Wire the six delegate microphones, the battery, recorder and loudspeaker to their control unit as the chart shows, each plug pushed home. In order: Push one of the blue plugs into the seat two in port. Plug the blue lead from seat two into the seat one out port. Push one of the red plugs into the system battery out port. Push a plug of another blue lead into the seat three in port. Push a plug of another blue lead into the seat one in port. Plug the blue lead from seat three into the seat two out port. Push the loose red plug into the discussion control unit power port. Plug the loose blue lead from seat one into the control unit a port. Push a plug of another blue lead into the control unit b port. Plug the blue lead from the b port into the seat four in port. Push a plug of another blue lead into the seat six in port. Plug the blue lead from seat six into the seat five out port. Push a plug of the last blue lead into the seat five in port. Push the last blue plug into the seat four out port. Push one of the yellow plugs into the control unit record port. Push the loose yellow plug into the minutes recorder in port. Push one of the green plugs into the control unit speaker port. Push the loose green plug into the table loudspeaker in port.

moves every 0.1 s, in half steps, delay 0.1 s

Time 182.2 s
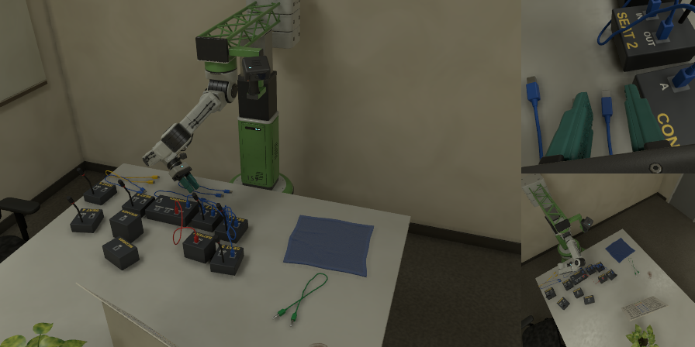C531 R413806733561563452449486415034e406721699

R487534512516526482500
R493520507507514490500
hold
hold
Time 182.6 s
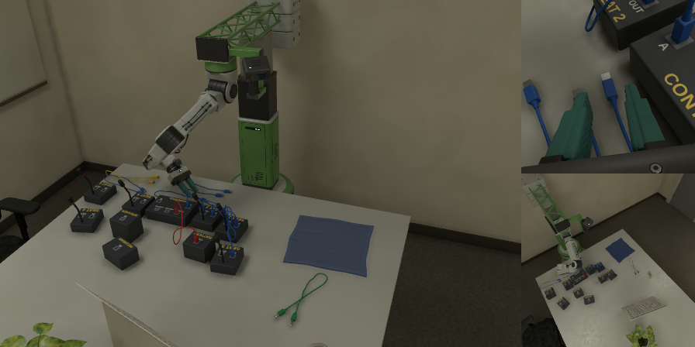C531 R410812735560561448435500424034e399726704

R500500500501500501500
R500500500
hold
hold
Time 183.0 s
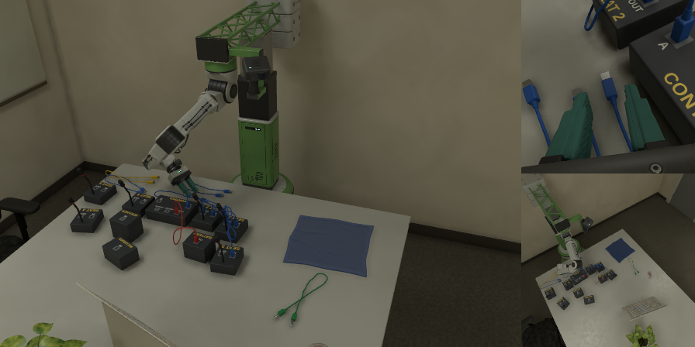C531 R410812735560562448435500424034e399726704

hold
R512510492500514500506
R522522485500530500500
R527528482500536500500
R526528484500534500500
